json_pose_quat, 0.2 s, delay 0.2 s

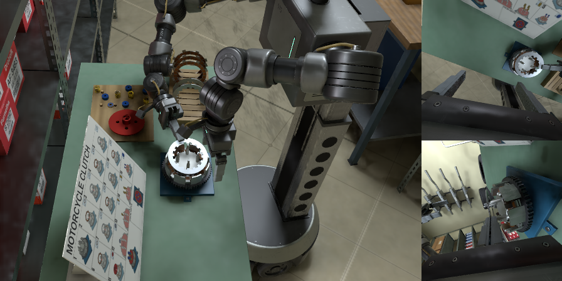R 477 153 111, -22 95 -23, 5 -23 -97, 1. L 448 389 293, 0 0 -100, 0 -100 0, 110. Camera 695 1061 1151, -22 -63 -74, -97 23 9
{"right": {"position": [0.477, 0.153, 0.111], "rotation": [0.616, -0.780, -0.088, 0.071], "gripper": 0.001}, "left": {"position": [0.448, 0.389, 0.293], "rotation": [0.000, -1.000, 0.000, 0.000], "gripper": 0.110}}

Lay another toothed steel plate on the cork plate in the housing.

{"right": {"position": [0.477, 0.153, 0.090], "rotation": [0.616, -0.779, -0.089, 0.070], "gripper": 0.000}, "left": {"position": [0.447, 0.390, 0.293]}}
